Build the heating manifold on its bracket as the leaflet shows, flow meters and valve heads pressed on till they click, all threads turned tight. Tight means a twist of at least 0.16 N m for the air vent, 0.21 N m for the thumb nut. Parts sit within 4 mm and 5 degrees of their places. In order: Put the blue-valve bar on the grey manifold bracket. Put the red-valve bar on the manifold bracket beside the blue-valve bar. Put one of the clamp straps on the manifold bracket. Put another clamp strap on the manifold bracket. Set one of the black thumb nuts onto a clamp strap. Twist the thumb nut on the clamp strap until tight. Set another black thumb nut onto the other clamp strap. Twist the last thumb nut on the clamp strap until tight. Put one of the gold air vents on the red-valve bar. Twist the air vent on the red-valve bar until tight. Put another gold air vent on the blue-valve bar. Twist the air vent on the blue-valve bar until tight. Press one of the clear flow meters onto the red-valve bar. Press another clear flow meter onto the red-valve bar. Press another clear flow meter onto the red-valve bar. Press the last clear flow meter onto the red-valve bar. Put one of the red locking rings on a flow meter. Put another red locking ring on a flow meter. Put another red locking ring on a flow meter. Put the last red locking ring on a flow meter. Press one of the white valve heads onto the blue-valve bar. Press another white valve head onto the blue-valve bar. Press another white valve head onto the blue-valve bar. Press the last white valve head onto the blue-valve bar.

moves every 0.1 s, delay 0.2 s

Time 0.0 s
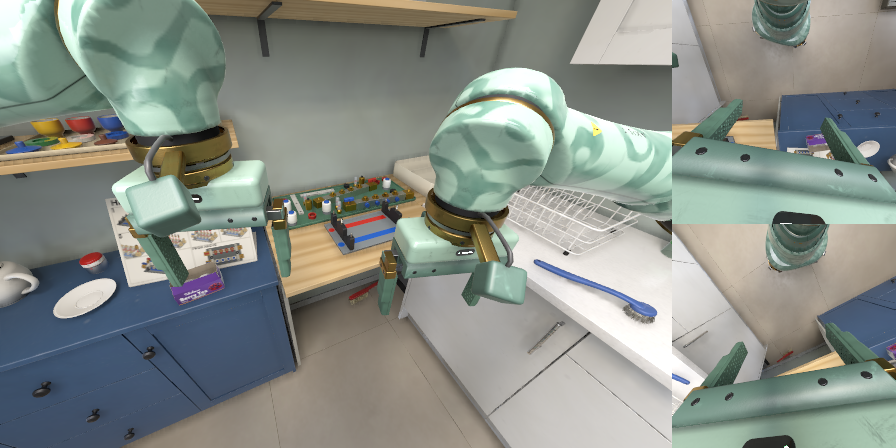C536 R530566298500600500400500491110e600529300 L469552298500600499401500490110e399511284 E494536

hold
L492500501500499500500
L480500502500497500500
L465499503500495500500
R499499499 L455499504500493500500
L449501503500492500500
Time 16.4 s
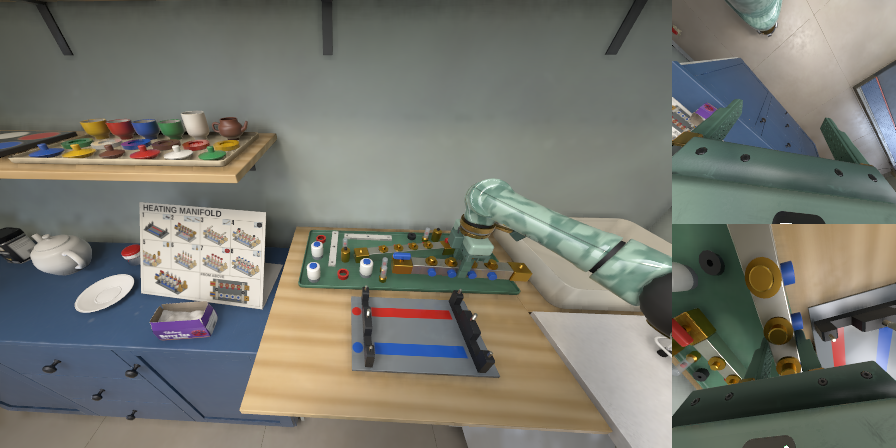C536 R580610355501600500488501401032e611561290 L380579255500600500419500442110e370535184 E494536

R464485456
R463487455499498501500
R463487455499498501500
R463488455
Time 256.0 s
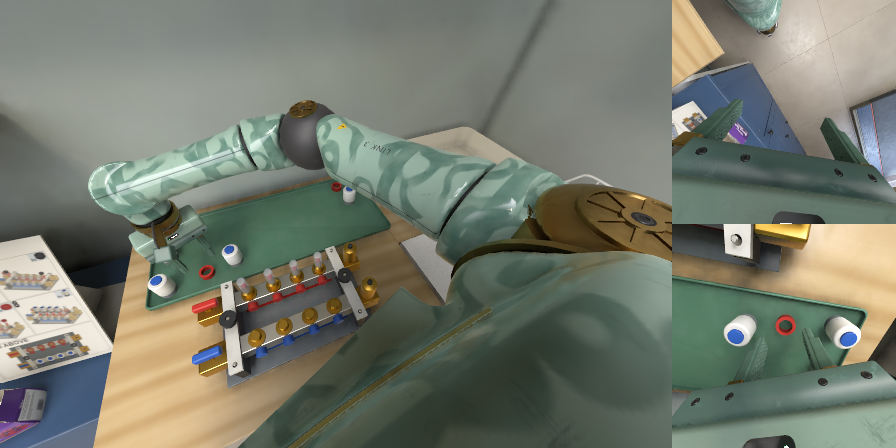C550 R420612318500600500428500431050e491544329 L387574184500600500468500405110e420531121 E458550

R501520500
R501512500
hold
hold
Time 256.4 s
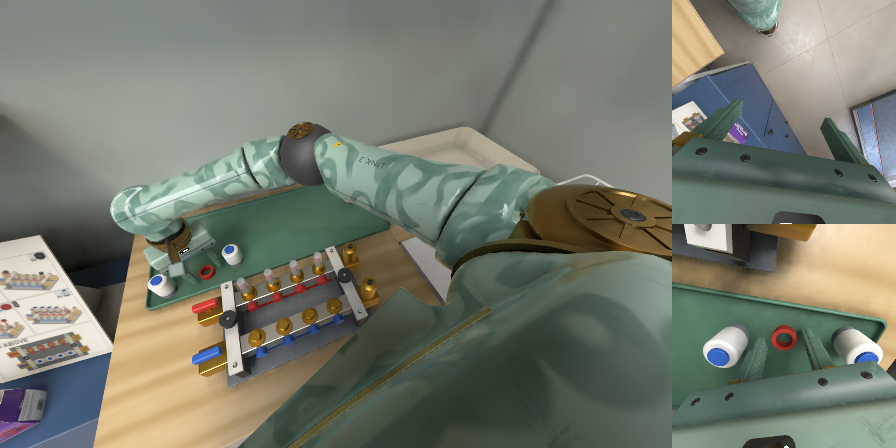C550 R420622318500600500428500431050e490550328 L387574184500600500468500405110e421531121 E458550

R500499500500500500497
hold
R500499500500500500497
hold
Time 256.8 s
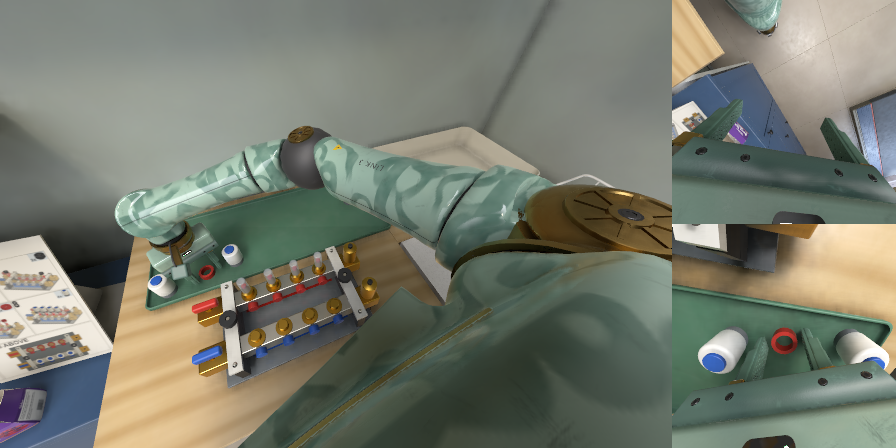C550 R420623318500600500428500431047e490551327 L387574184500600500468500405110e421531121 E458550

R501500500500500500497
hold
R500500500500500500497
R500499500
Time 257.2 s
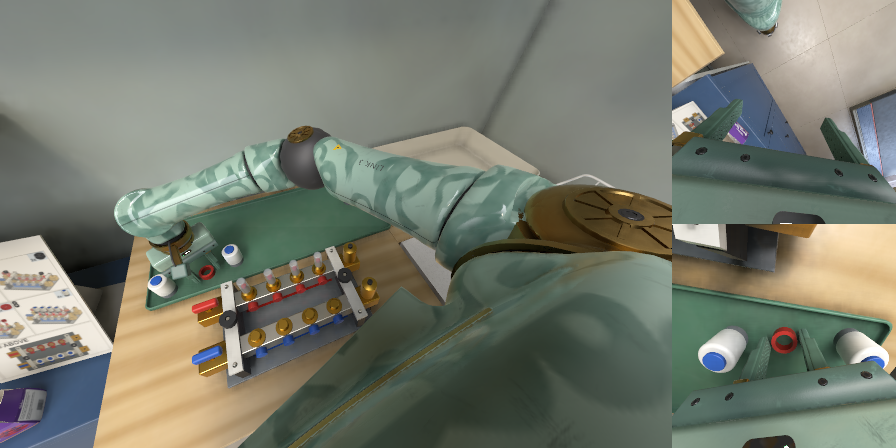C550 R420623318500600500428500431041e490551327 L387574184500600500468500405110e421531121 E458550

R500499499500500500497
hold
R501500500500500500497
hold
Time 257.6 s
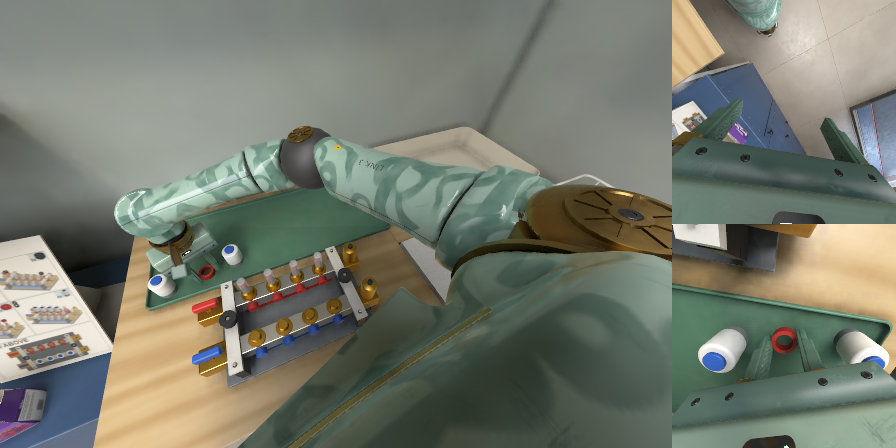C550 R420623318500600500428500431035e490551327 L387574184500600500468500405110e421531121 E458550

hold
R500500500
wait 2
R501486500
R502472499500499500500
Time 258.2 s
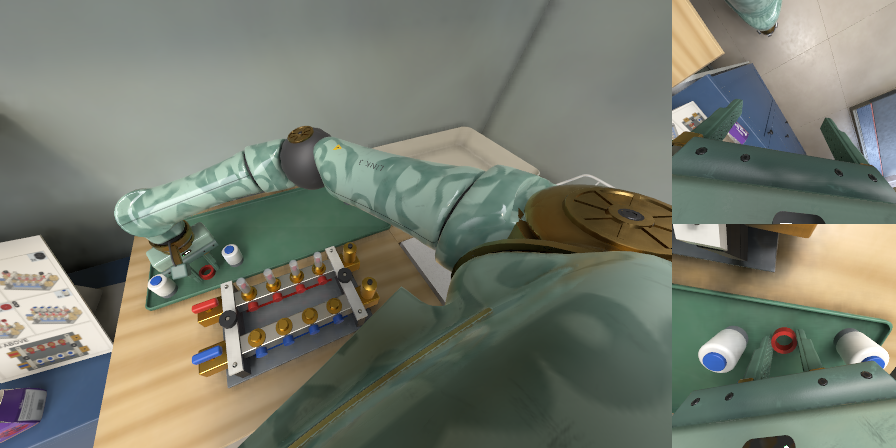C550 R420623318500600500428500431034e490551327 L387574184500600500468500405110e420531121 E458550

R507459496500496500500
R514455492500493500500
R523457488500488500500
R529464484499484499500
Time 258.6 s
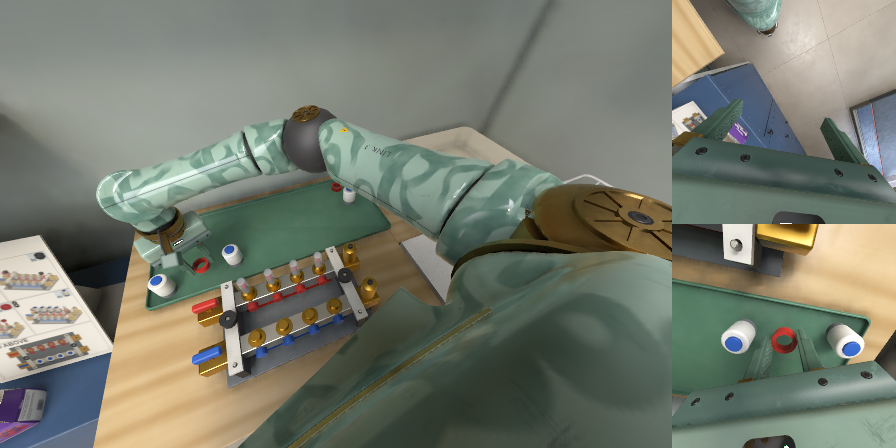C550 R422611317499600500430500428034e492545330 L387574184500600500468500405110e421531121 E458550

R533471482499482499500
R534478481499482499500
R534483481500482499500
R534484481500481499500
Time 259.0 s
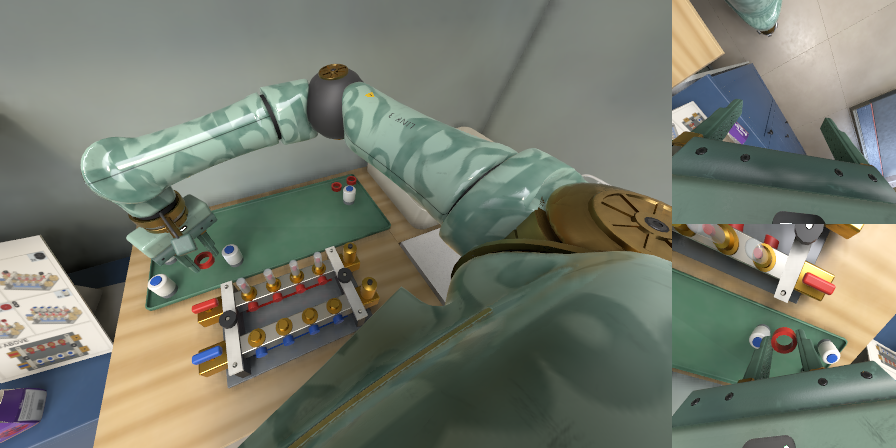C550 R434597310499600500448500414034e500534337 L387574184500600500468500405110e420531121 E458550

R534484481499481499500
R533486481499482499500
R526496485499486499500
R518505489499490499500
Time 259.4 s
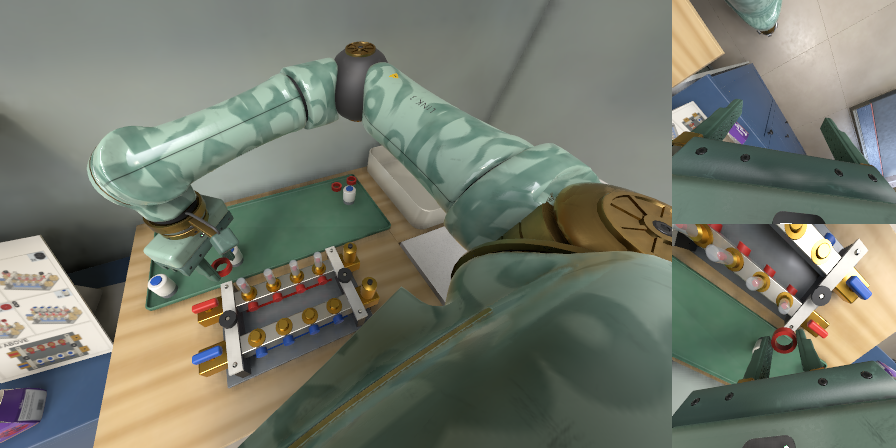C550 R448590302499600500472500404034e508530341 L387574184500600500468500405110e420531121 E458550

R509507495
hold
hold
hold
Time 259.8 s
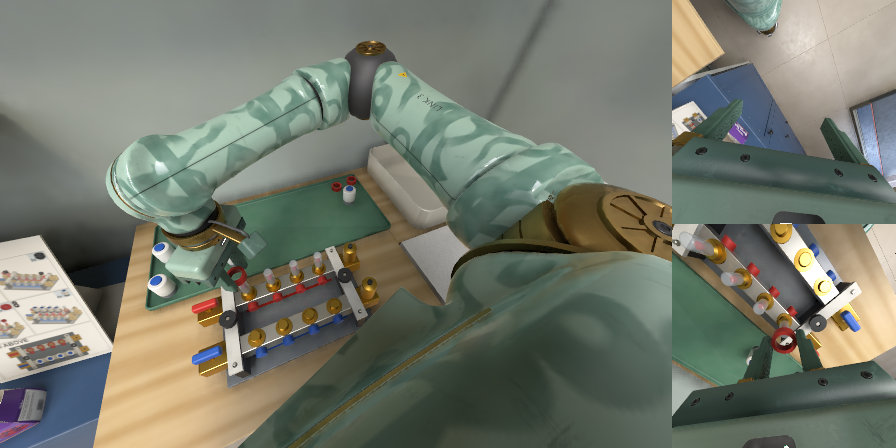C550 R454591299500600500484500401034e511530343 L387574184500600500468500405110e421531121 E458550

R500501499
R500504499
R501506499e499508500
R501508500
R501513500
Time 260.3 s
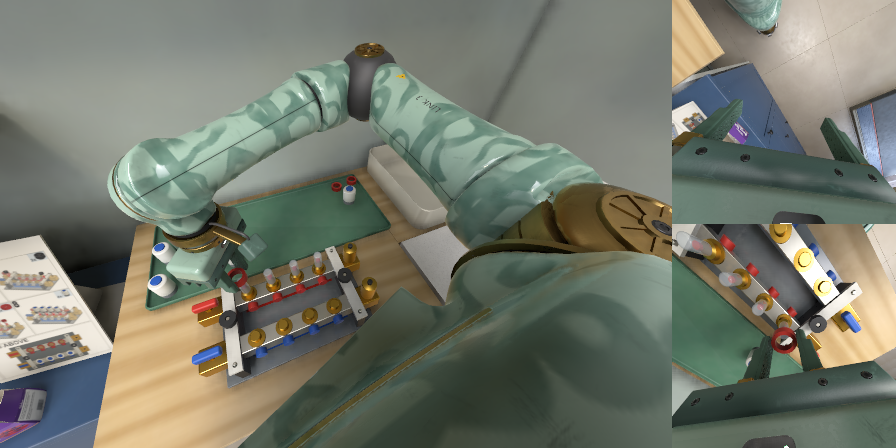C550 R454593298500600500484500401034e511530343 L387574184500600500468500405110e421531121 E458550

R500520500
R501524499
R501524499
R501522500
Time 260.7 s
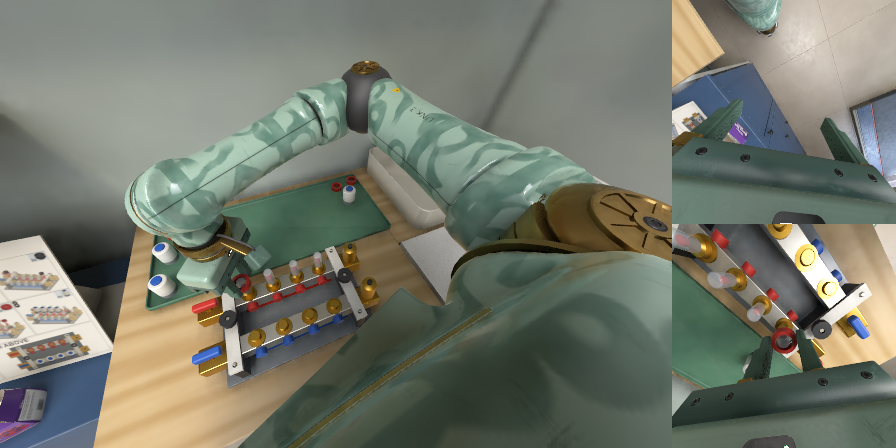C550 R454599298500600500484500401034e511535343 L387575184500600500468500405110e420531121 E458550

R500519500
R500512499
hold
hold
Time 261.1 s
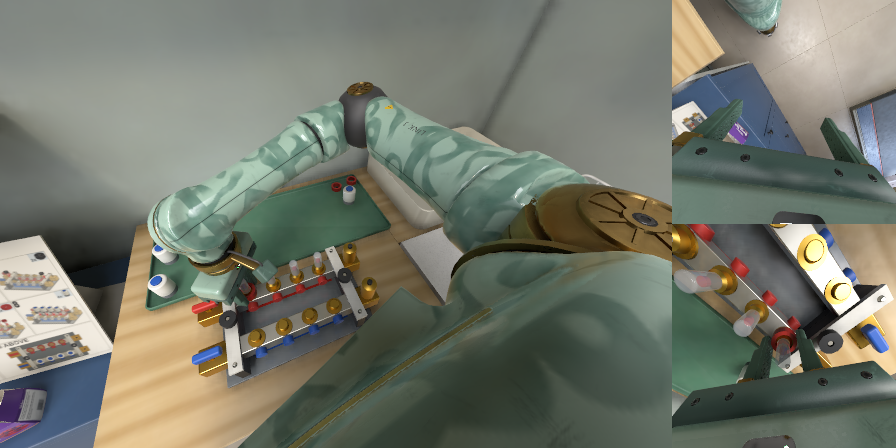C550 R454608298500600500484500401034e510542343 L387574184500600500468500405110e420531121 E458550

R501501500500500500508
hold
hold
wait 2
R500499499
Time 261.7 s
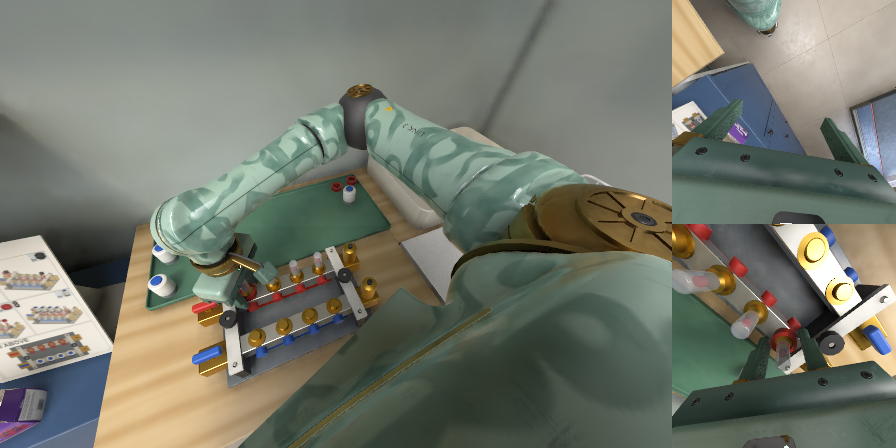C550 R454609298500600500484500401042e511542343 L387575184500600500468500405110e420531121 E458550

R500496499
R500485500
R500472502
R502460506
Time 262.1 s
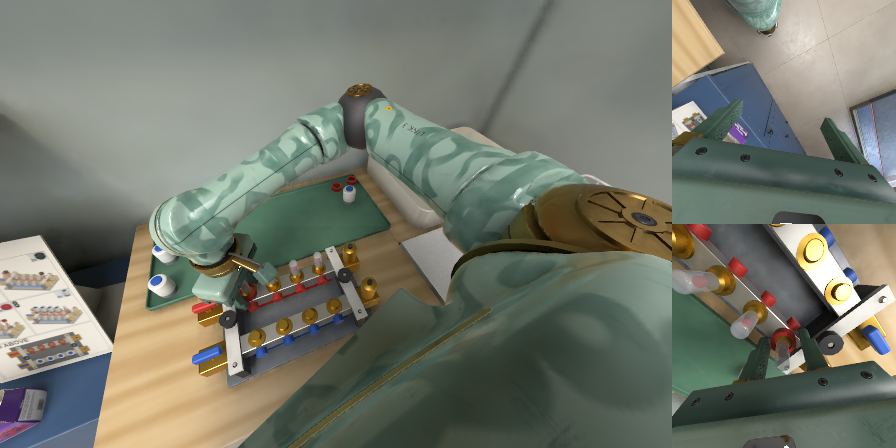C550 R454608298500600500484500401042e510542343 L387575184500600500468500405110e420531121 E458550

R506456512500501500500e515472506
R513471527500503500500
R520492541500505500500
R524506549500506499500
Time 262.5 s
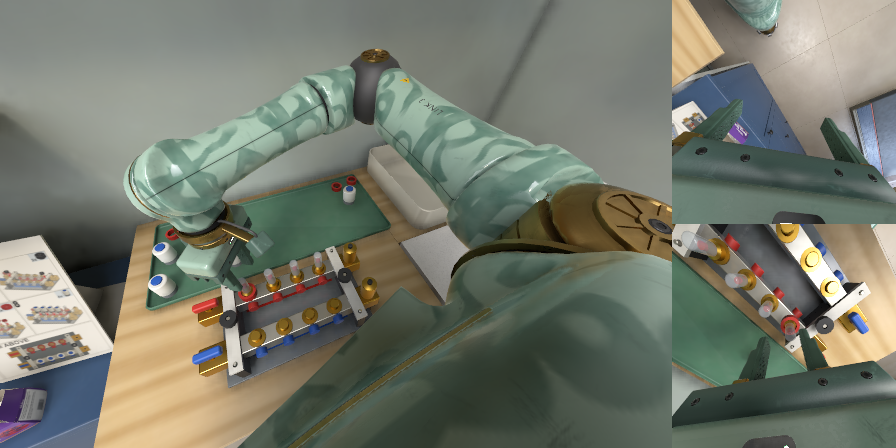C550 R456592302499600500483500401042e513532344 L387575184500600500468500405110e421531121 E458550

R525511550500506499503
R524511549500506499500
R524511549500506500500
R523511548500505500500
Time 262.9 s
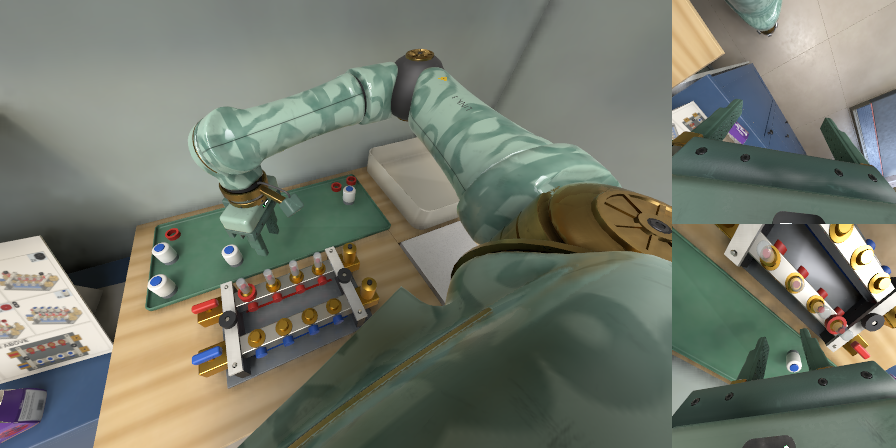C550 R465594322500600500475500403045e530533349 L387575184500600500468500405110e420531121 E458550

R523512548500505500500
R524512549501506499500
R523511549501506499503
R523511549500506500500
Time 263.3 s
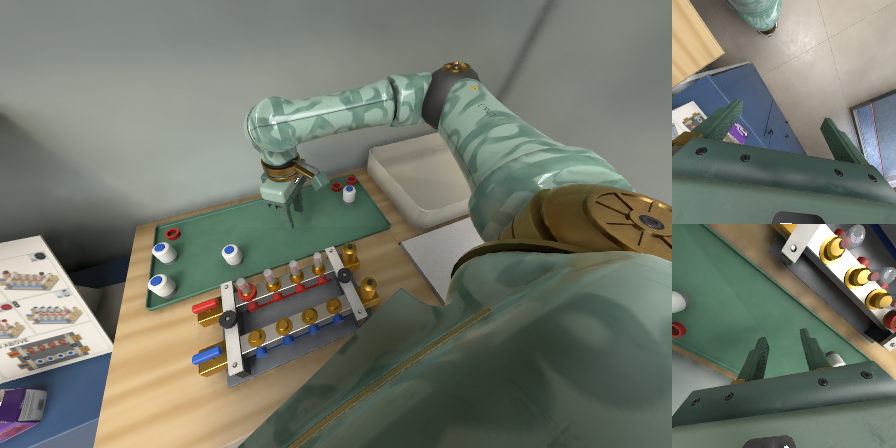C550 R475599343499600499467499406045e546538350 L387575184500600500468500405110e420531121 E458550

R524511549500506500500
R524511548501506500500
R523511549501505500500
R522511548501505500500
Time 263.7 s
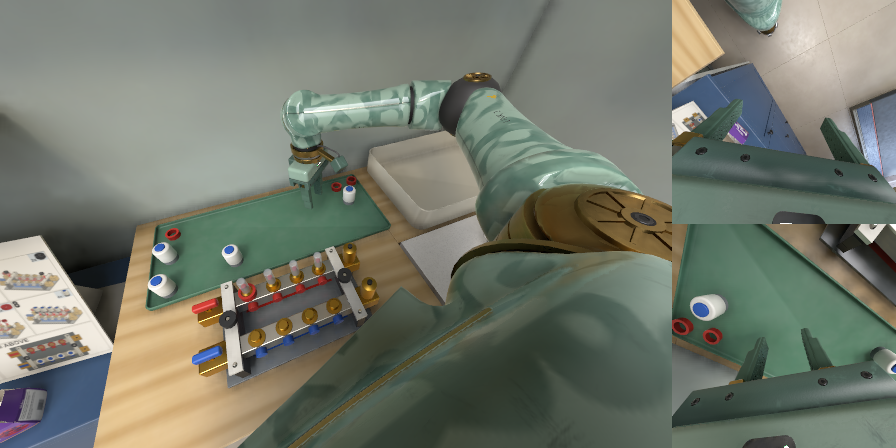C550 R485604363500600499459499409048e555541349 L387575184500600500468500405110e420531121 E458550

R523511549501506500503
R523511549501506500500
R522512546500505499500
R514514532501504500500
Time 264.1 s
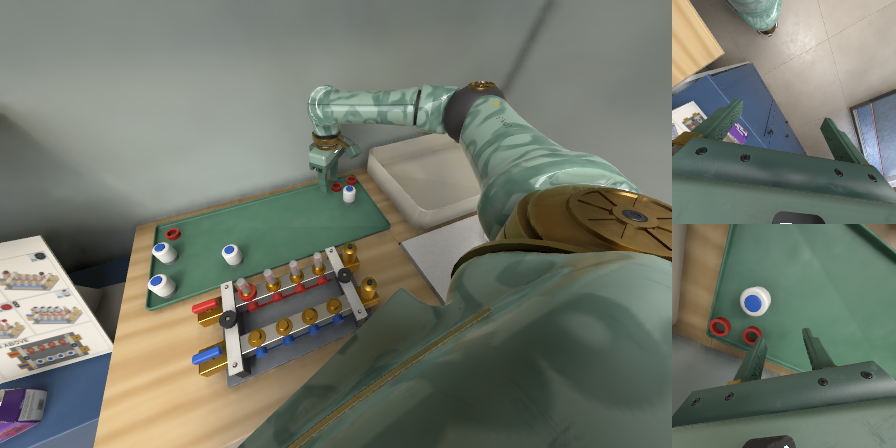C550 R495608384500600500452499412051e558544349 L387575184500600500468500405110e420531121 E458550

R507516517501502500500
R502511506
hold
hold
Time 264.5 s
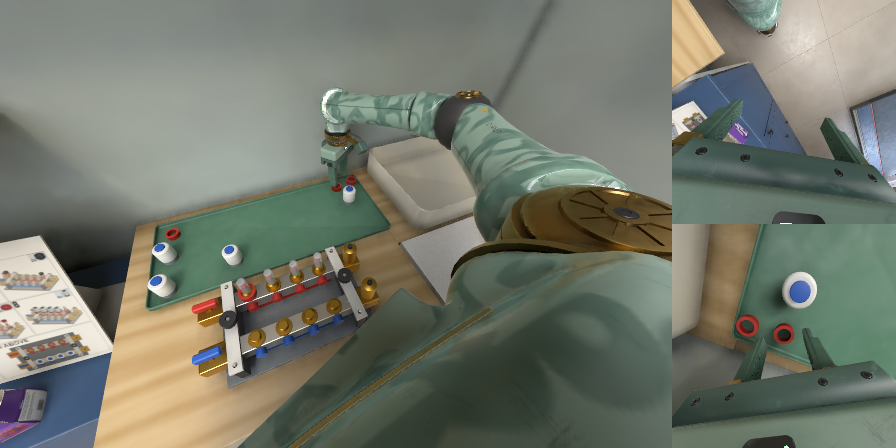C550 R501615395500600499448500415051e555547349 L387575184500600500468500405110e420531121 E458550

hold
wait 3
R499499500
hold
hold
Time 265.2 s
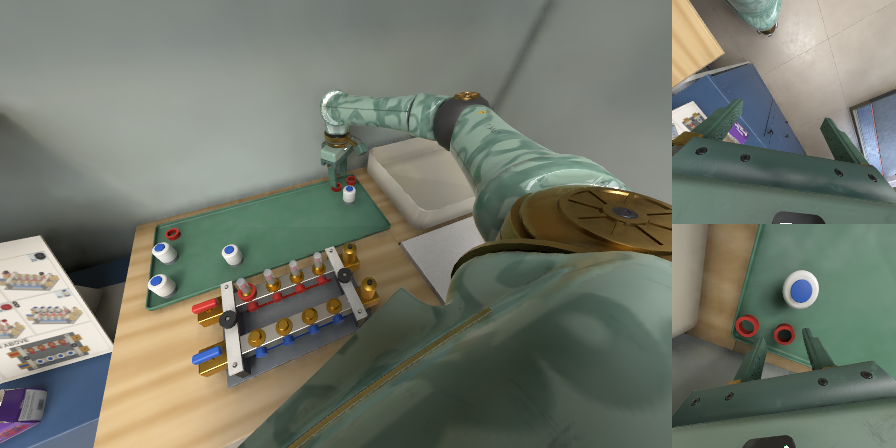C550 R501615396500600500448500415051e555547349 L387575184500600500468500405110e420531121 E458550

hold
R498508502
R496517504
R497521503500501500500
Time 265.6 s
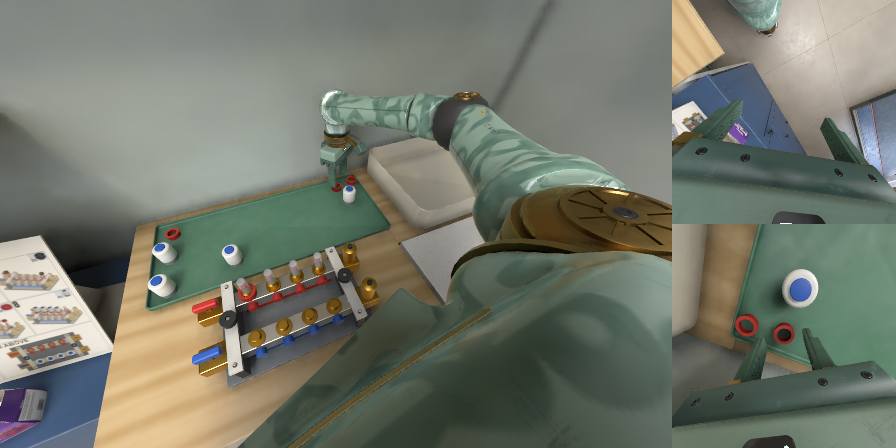C550 R500615396500600500448500415051e554547349 L387575184500600500468500405110e420531121 E458550

R499519501
R500511500
hold
hold
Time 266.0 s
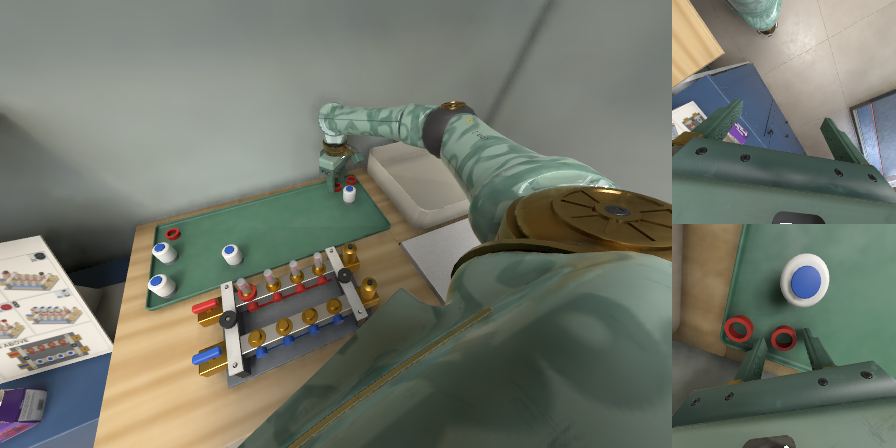C550 R499623397500600500447500415051e551551349 L387575184500600500468500405110e420531121 E458550

R500500500500500500497
hold
R500500499500500500497
hold
R500499500500500500497
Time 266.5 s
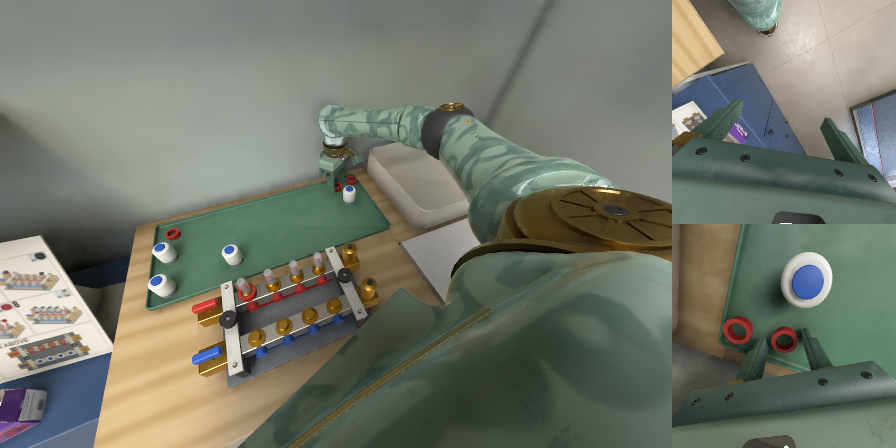C550 R499624397500600500447500415048e550552349 L387575184500600500468500405110e420531121 E458550

hold
R500499500500500500497
hold
R500500500500500500497
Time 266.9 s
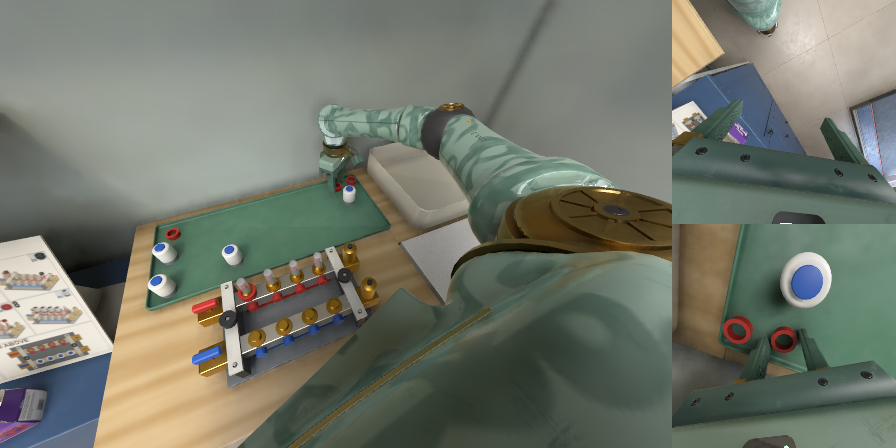C550 R499624397500600500447500415042e550552349 L387575184500600500468500405110e420531121 E458550

hold
R500500499500500500497
hold
R501499500500500500497
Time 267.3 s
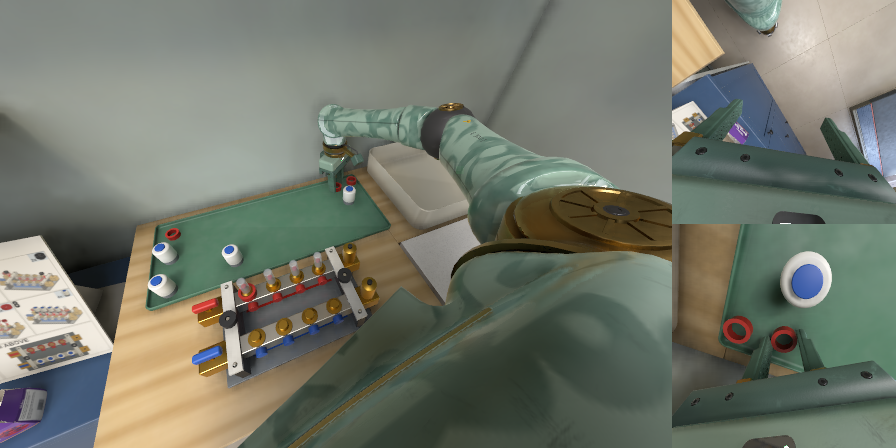C550 R499624397500600500447500415036e550552349 L387575184500600500468500405110e420531121 E458550

hold
hold
hold
R499487497
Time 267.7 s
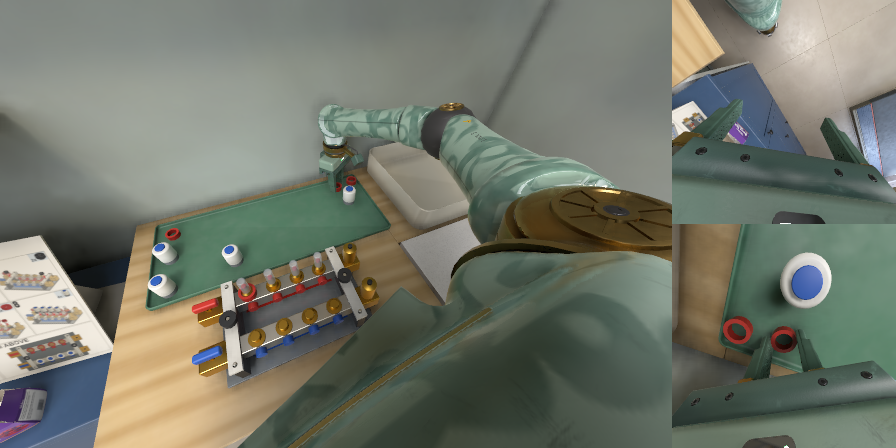C550 R499623397500600500447500415033e550552349 L387575184500600500468500405110e420531121 E458550

R498475492
R495470478501502500500
R491473463500504500500
R489478453500505500500
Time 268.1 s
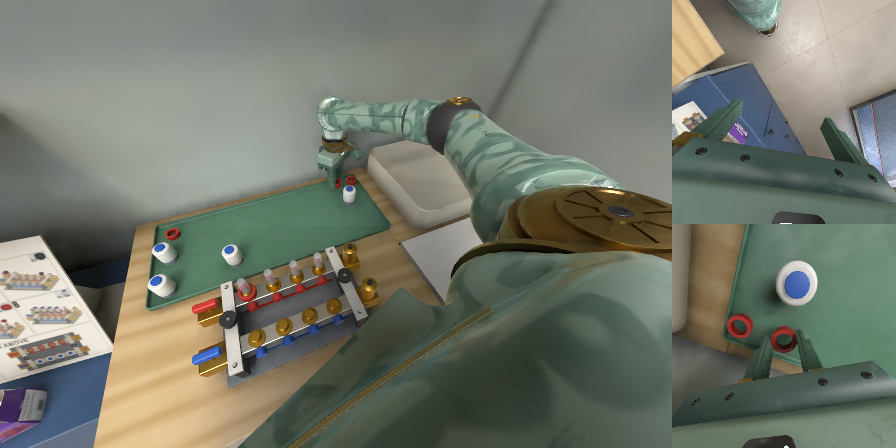C550 R499617395500600500447500415033e552549349 L387575184500600500468500405110e420531121 E458550

R488482450500505500500
R487484449499505500500
R487485449499505500500
R487485449499505500500
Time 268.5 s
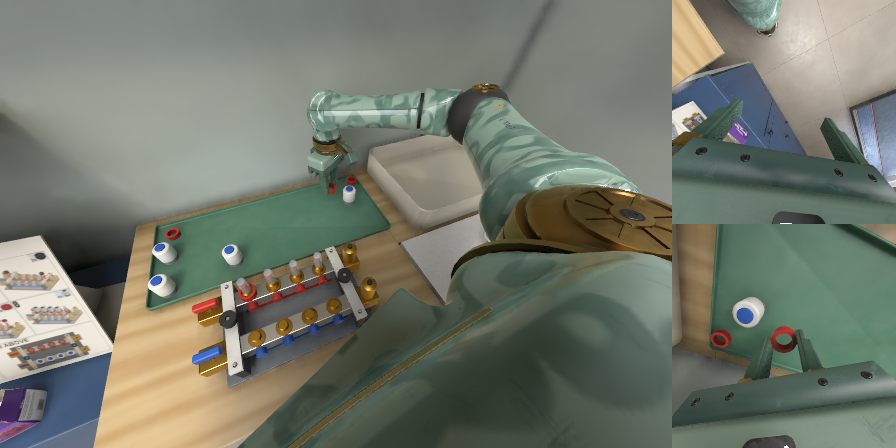C550 R493608375500600501441501419033e560544348 L387575184500600500468500405110e420531121 E458550

R487485449499505500500
R487484448499505500500
R487484449500506500500
R486484448500506500500
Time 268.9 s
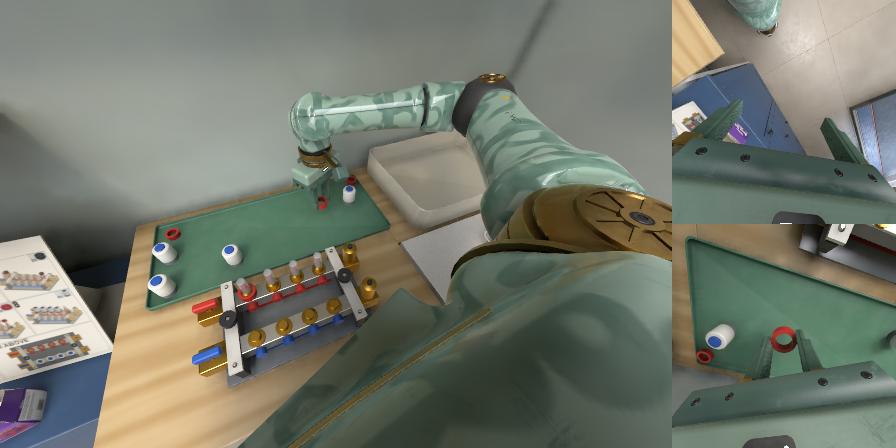C550 R488602354500600501436500423033e560541348 L387575184500600500468500405110e420531121 E458550

R486484448499505500500e478483503
R486484448499505500500e472482502
R487483448500505500500
R487484449500505500500
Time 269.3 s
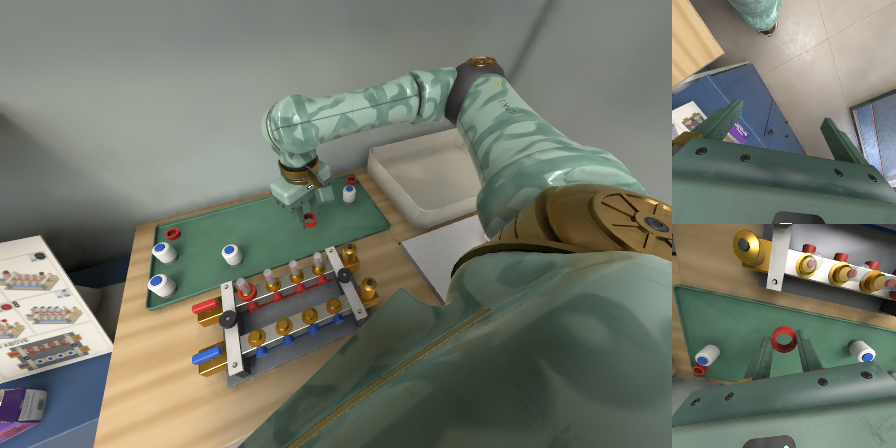C550 R482595333500600501430500429033e554536350 L387575184500600500468500405110e420531121 E458550

R487486452499505500500
R490496463499504500500
R494506477
R498507490499501500500
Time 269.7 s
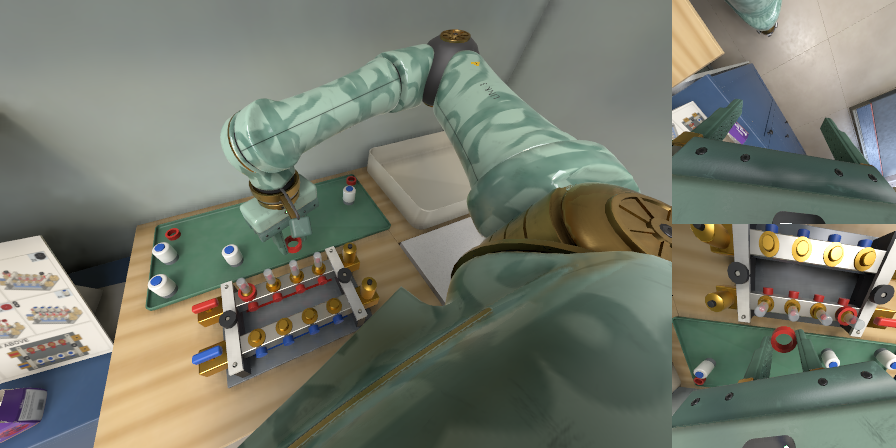C550 R477589313500600501425500434033e540528350 L387575184500600500468500405110e420531121 E458550

hold
hold
hold
R502502498
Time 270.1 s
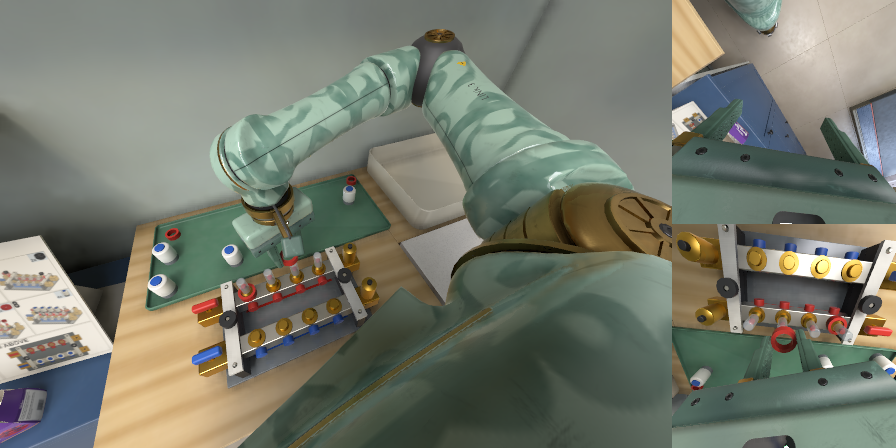C550 R476591309500600500424500435033e535528349 L387575184500600500468500405110e420531121 E458550

R504504496
R504506497
R501508499
R500514500
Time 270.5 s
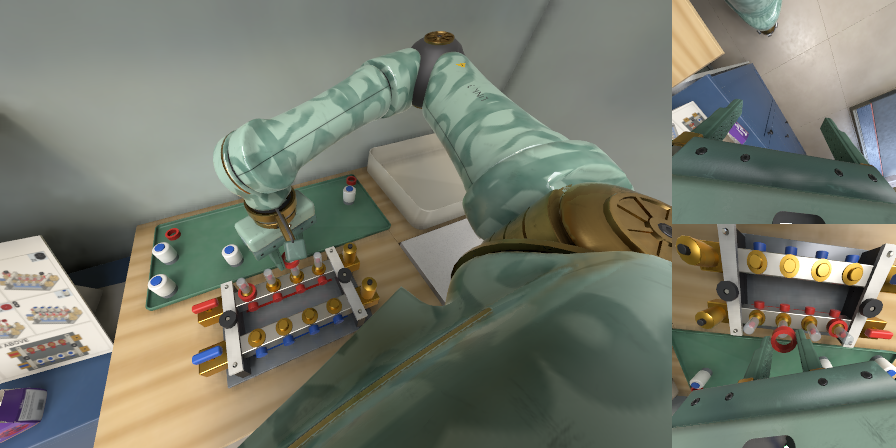C550 R477592308500600500424500435033e535528349 L387575184500600500468500405110e420531121 E458550

R500520500
R501524500
R501524499
R501522499
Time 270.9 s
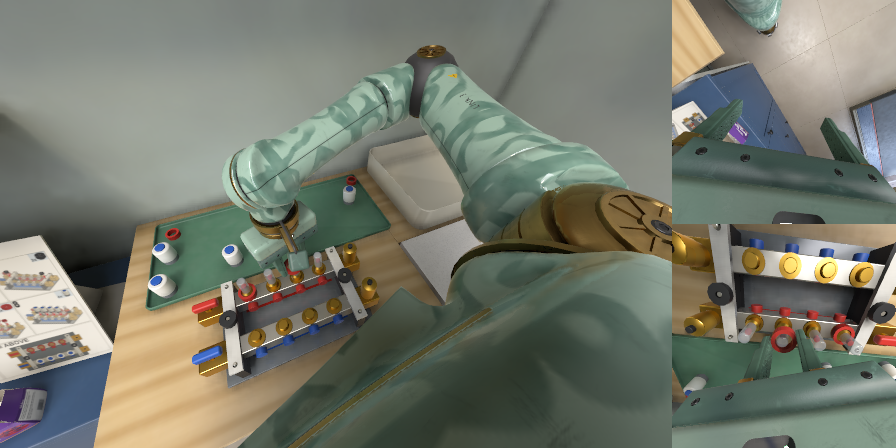C550 R477599308500600500424500435033e535532350 L387575184500600500468500405110e420531121 E458550

R500518499
R500512499
hold
hold
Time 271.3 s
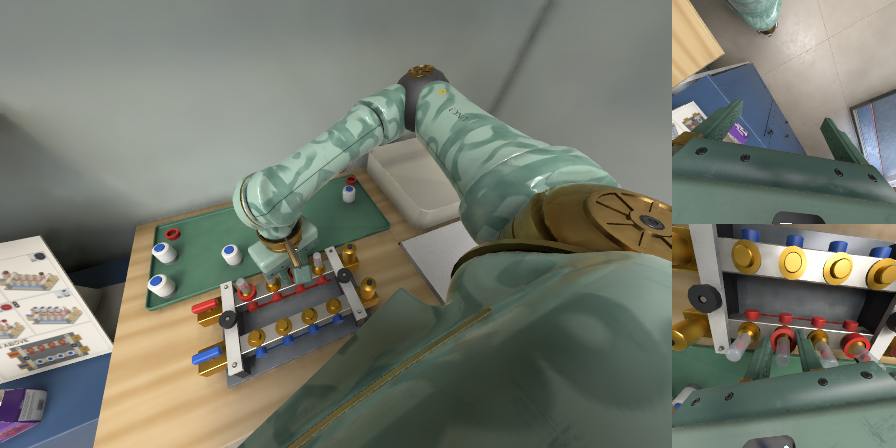C550 R477608308500600500424500435033e534538350 L387574184500600500468500405110e420531121 E458550

R500502499500500500507
hold
hold
hold
R500497500
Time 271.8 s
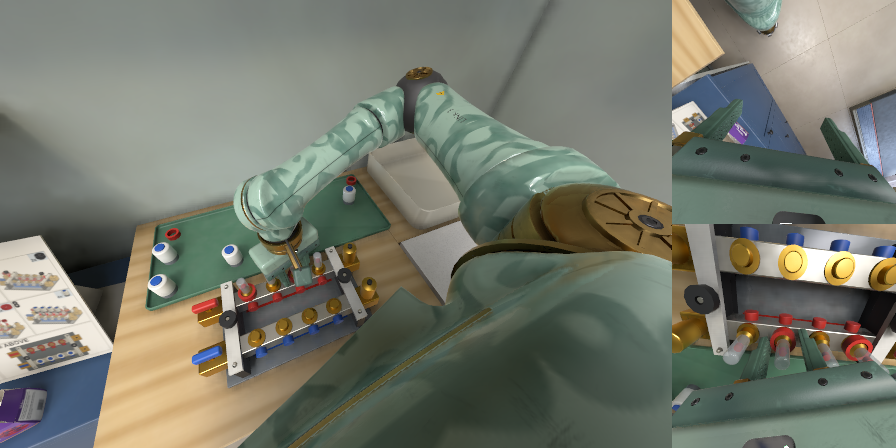C550 R477608308501600500424501435040e534539350 L387575184500600500468500405110e420531121 E458550

R500487500
R500473501
R501461504e507476500
R504457510500501500500
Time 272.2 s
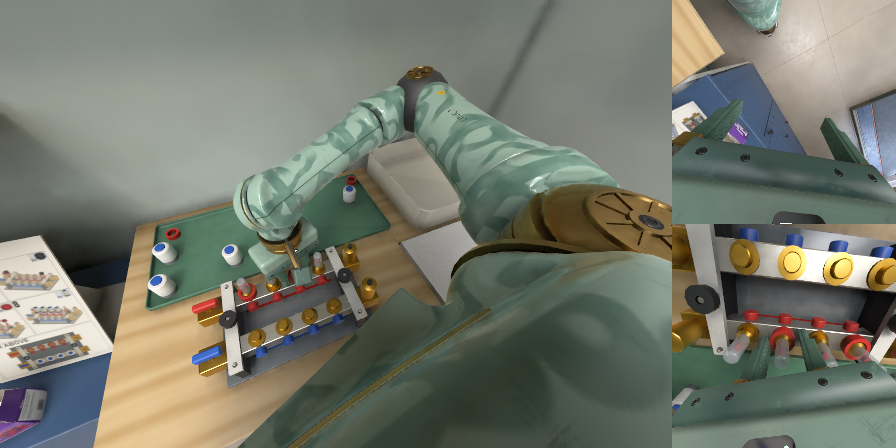C550 R477606308500600500424500435040e534538350 L387575184500600500468500405110e420531121 E458550

R510471525499503500500
R515490540499504500503
R518504548500505499500
R519510549500505499500
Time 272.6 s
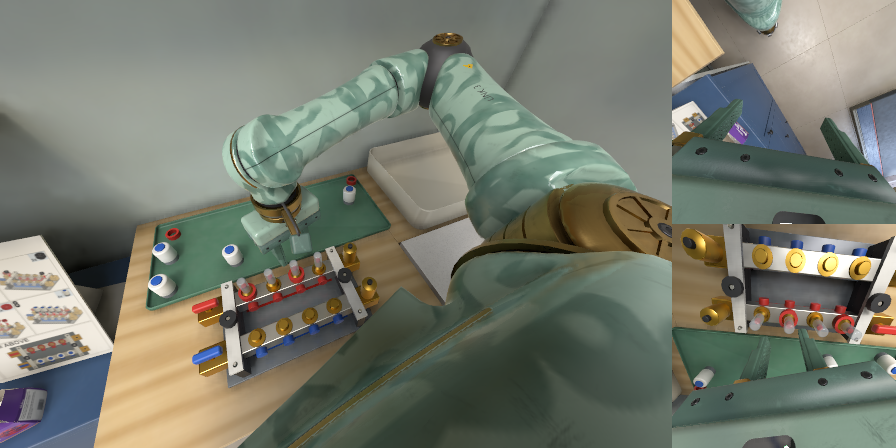C550 R479591313500600500423500436040e541529350 L387575184500600500468500405110e421531122 E458550

R519512549500505500500
R518512548501505500500
R518512548501505500500
R519512549500505499503
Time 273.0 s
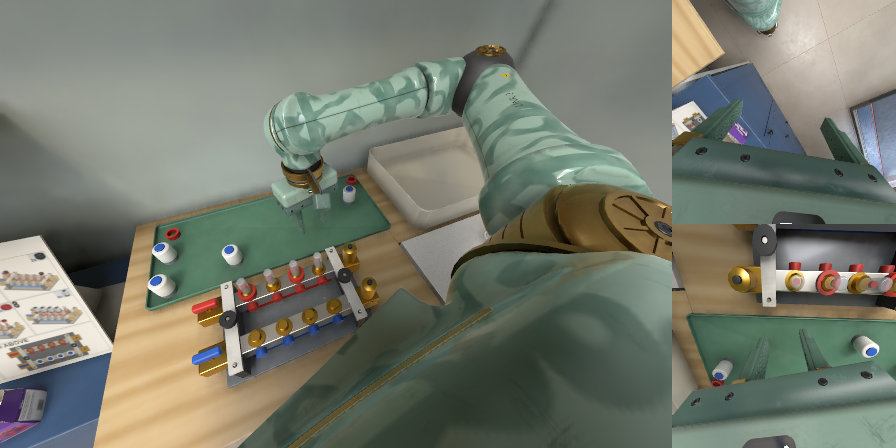C550 R486594333500600499419499442043e557533349 L387575184500600500468500405110e421531121 E458550

R519512549500505499500
R518511549501505500500
R518511548501505500500
R518512549501505500500
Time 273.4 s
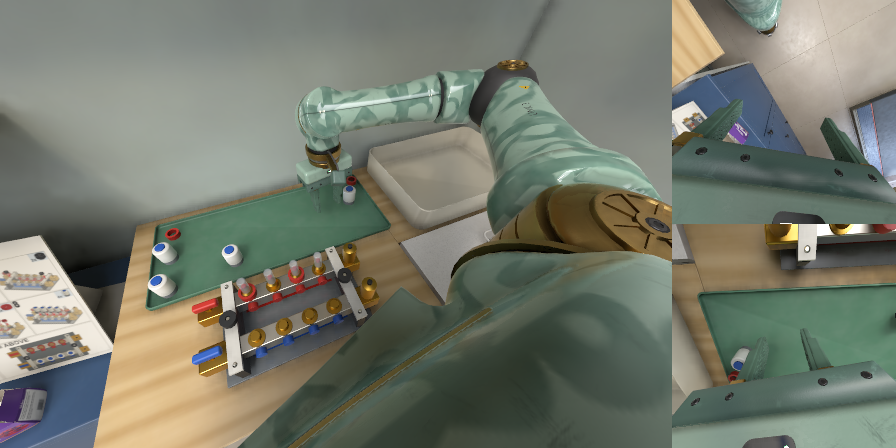C550 R494599354500600499415500448046e566537347 L387575184500600500468500405110e420531121 E458550

R518512549501505500500
R518511549501505500503
R517511549501505500500
R517511549501505500500
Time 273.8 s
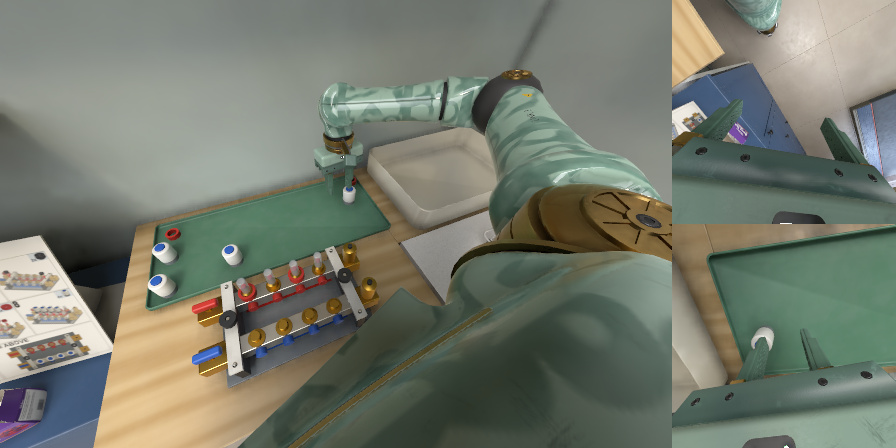C550 R502604374500600499411500454046e568539346 L387575184500600500468500405110e420531121 E458550

R517511548501505500500
R516511545501505500500
R510515531
R504516516501502500500
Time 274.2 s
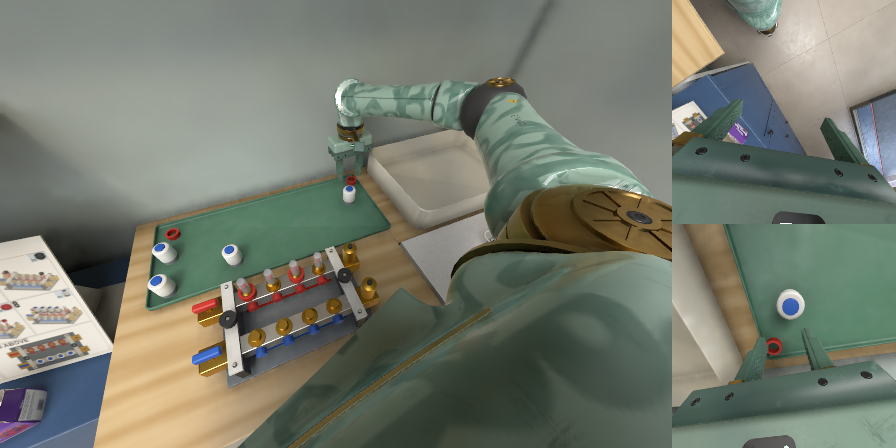C550 R510609395500600499408500461049e563542348 L387575184500600500468500405110e420531121 E458550

R501511506
hold
R500500500
hold
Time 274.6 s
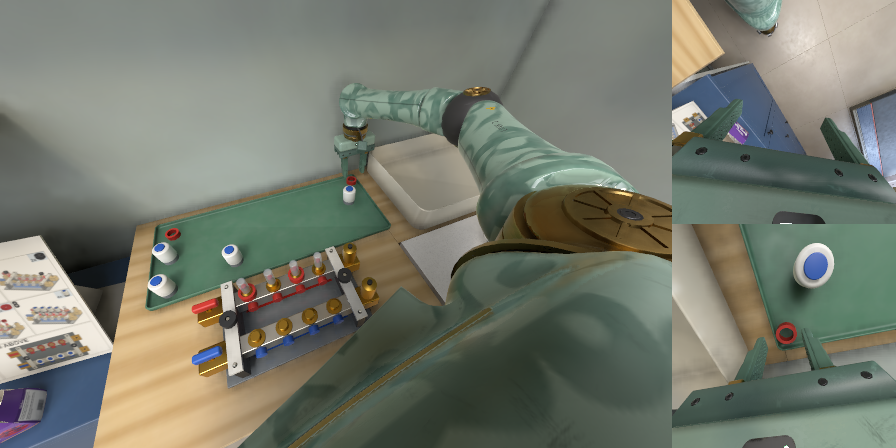C550 R513615403500600499407500464049e558546349 L387575184500600500468500405110e420531121 E458550

R499501500
R498508502
R497516504
R497520504
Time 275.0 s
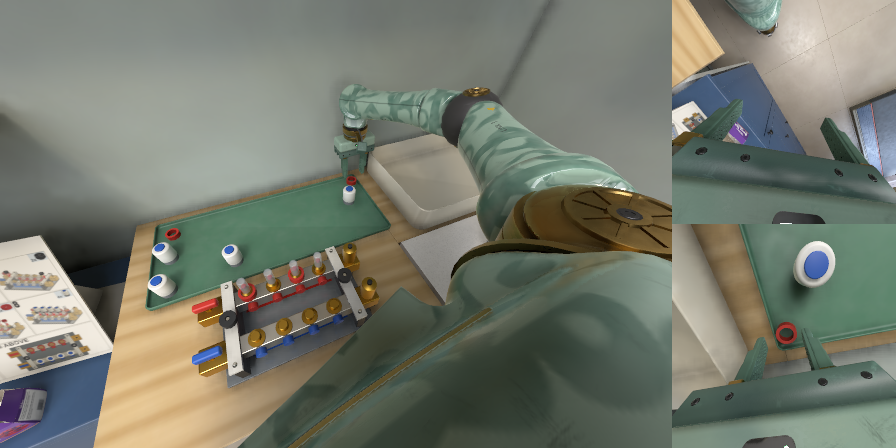C550 R513615404500600500407500464049e558546349 L387575184500600500468500405110e420531121 E458550

R499518502
R500511500
hold
hold
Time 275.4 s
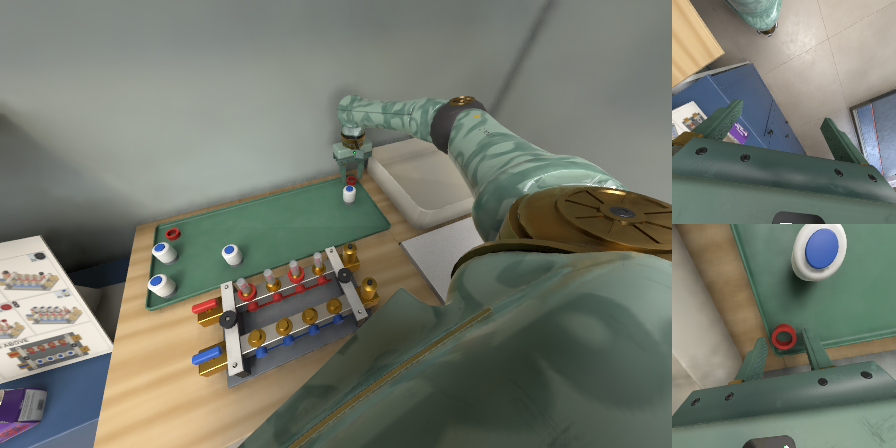C550 R512622405500600500407500464049e554550349 L387575184500600500468500405110e420531121 E458550

R500499500500500500497
hold
R500499500500500500497
hold
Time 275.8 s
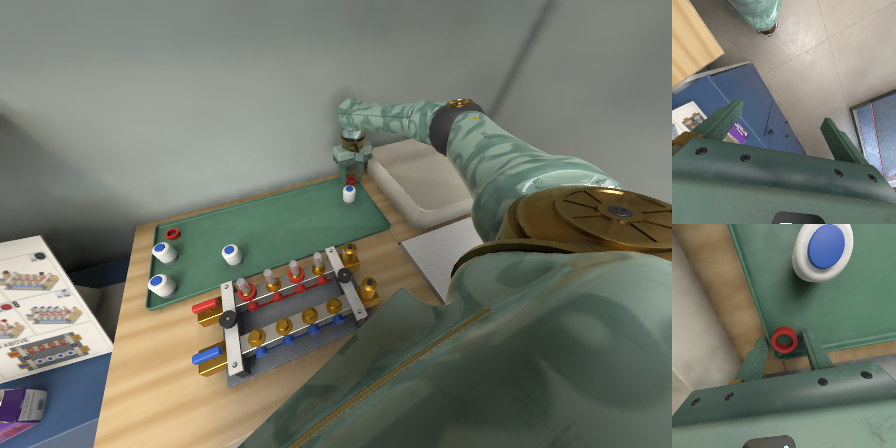C550 R512623405500600500407500464046e554550349 L387575184500600500468500405110e420531121 E458550

R500500499500500500497
hold
R499500499500500500497
hold
